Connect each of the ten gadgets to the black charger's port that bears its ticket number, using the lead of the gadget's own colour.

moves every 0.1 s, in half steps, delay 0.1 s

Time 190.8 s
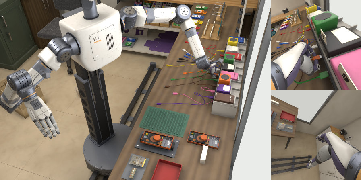C541 R400718444500600500567500425096t515488623i521606624m504606625r487607622l472604602e338729496 L620805616536593489469501405003t517466606i518441608m506455563r490457556l478459551e562704644

L509498493
L511498493500498500500
L513498491
L515498491
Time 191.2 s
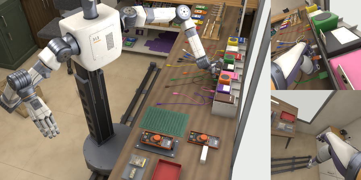C541 R400718444500600500567500425096t515488623i521606624m504606625r487607622l472604602e338729496 L621805616536593490470501405003t516466605i518441608m506455563r490457556l478459551e562704644

L517498490500498498500
L519498490
L521496488
L521496488
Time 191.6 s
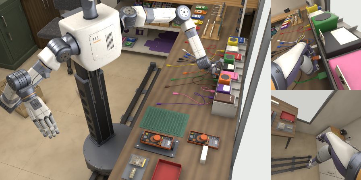C541 R399718444500600500567500425096t515488623i521606624m504606625r487607622l472604602e338729495 L621805615536593491471502404003t514466605i518441608m506455563r490457556l478459551e562705643

L521496488498498500500
L519498490
hold
hold
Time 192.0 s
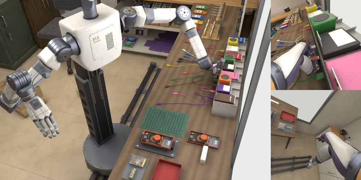C541 R399718444500600500567500425096t515488623i521606624m504606625r487607622l472604602e338729496 L622805615536593490472501404003t514466606i518441608m506455563r490457556l478459551e562705642

hold
hold
hold
hold
hold
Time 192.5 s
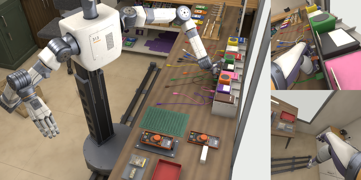C541 R399718444500600500567500425096t515488623i521606624m504606625r487607622l472604602e338729496 L623805615536593490472501404003t514466606i518441608m506455563r490457556l478459551e562705642

L507498493t503490495i502511494
L502500496t501500500i500501500
L498500498t500502500i500498500
L494502501t500505502i500496500
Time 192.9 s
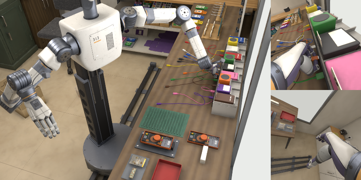C541 R400718444500600500566500425096t515488623i521606624m504606625r487607622l472604602e338729496 L622805614536593490472501404004t515466606i518440609m506455563r490457556l478459551e562705642

L486502505500502504500
L477502508501502508500t500503500
L473504511t501500499i500498500m500501503r500501502l500501501
L475504510t502499499m500502507r500503504l500501503
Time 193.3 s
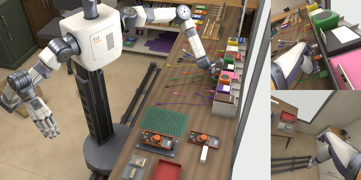C541 R400718444500600500566500425096t515488623i521606624m504606625r487607622l472604602e338729496 L619805615533594490471500404010t515471607i518436608m506455563r490457556l478459551e562704644

L485504507m500502507r500502506
Lt502500500i500500499m500501507r500500504l501501505
Lm500500505r500500503
Lr500501503l500500503
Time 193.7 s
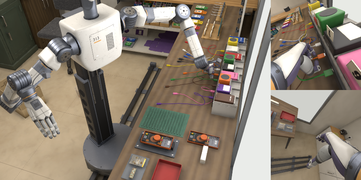C541 R400718444500600500566500425096t515488623i521606624m504606625r487607622l472604602e338729496 L616806617533594490471500404009t517470606i518435608m506457571r490459562l478460556e561704646

Lm500499502r500501503l500500502
Lt500495500i500505500r500500503l501501503
Ll501501502
L500502498
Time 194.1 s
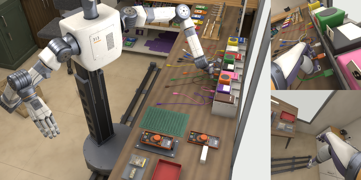C541 R400718444500600500566500425096t515488623i521606624m504606625r487607622l472604602e338729496 L616806617533594490471500404006t517468606i518438608m506456574r490460566l479461559e561704646

Li500505500
Lt500499500
Lt500503500i500505500
Lt500504500i500505500
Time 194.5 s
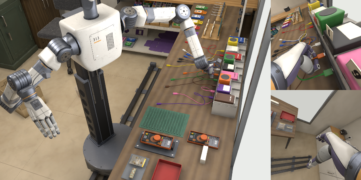C541 R400718444500600500566500425096t515488623i521606624m504606625r487607622l472604602e338729496 L616806616533594490471500404000t517465606i518443608m506456574r490460566l479461560e561704646

Li500505500
Lt500499500i500501500
Lt501495499i501502498m500500499r500500498l500500499
Lt501492497i501504496m500500497r500500497l500500497
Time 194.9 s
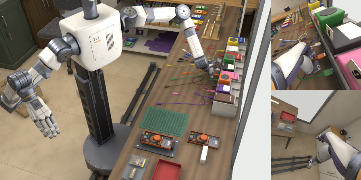C541 R400718444500600500567500425096t515488623i521606624m504606625r487607622l472604602e338729496 L616806616533594490471500404001t517467606i519447608m506456574r490460566l479461560e561704646

Lt501492497i501506497l501500497
Lt500495498i500504498m500500497r500500497
Li501504498m500500497r500500497l501499497
Lt500495498i501505498m500500497
Lm500500497r500500497l500500498
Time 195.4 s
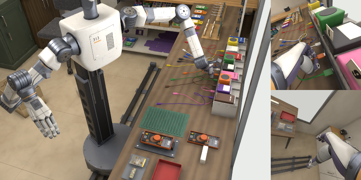C541 R400718444500600500566500425096t515488623i521606624m504606625r487607622l472604602e338729496 L616806616533594490471500404000t518463605i519448607m507456570r491460562l479461556e561704646

Lt501494498m500500497r500500497l500500498
Li501506497m500500497l500500498
L502498500m500500497r499499498l500499498
L506498499t501493497m500500497
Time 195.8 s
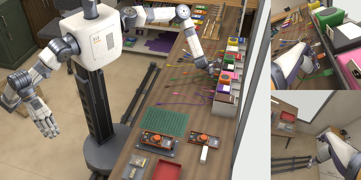C541 R400718444500600500566500425096t515488623i521606624m504606625r487607622l472604602e338729496 L616806616533594490471500404000t518463606i519448607m507456566r491460558l479460553e561704646

L508498497m500499498r500499498l500499499
L510500495
L511500493
L513500493m500499499r499498499l500499499
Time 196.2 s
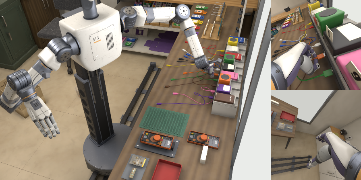C541 R400718444500600500567500425096t515488623i521606624m504606625r487607622l472604602e338729496 L617806617533594490471500404000t517463606i519448607m507455563r490459557l479459552e561704646

L515498493
L515498491
L517500488
L519500488
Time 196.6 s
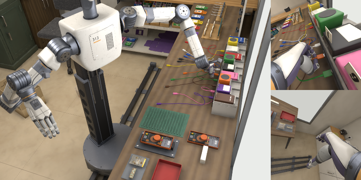C541 R399718444500600500567500425096t515488623i521606624m504606625r487607622l472604602e338729495 L617805617533594490471500404000t516462605i519448607m507454562r490457556l478458551e561704645

L521500486
L523500486
L523500484
hold
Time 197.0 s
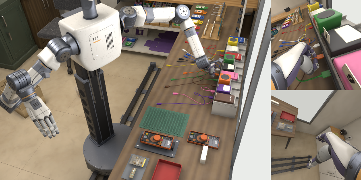C541 R399718444500600500567499425096t515488623i521606624m504606625r487607622l472604602e338729495 L618806616533594490472500404000t516462605i519447608m507454562r490457556l478458551e561705645

hold
hold
L507498491t502496499i501506497m500501501r500500501l500500501
L497498494t502502500i500498499m500501505r500500503l500500503
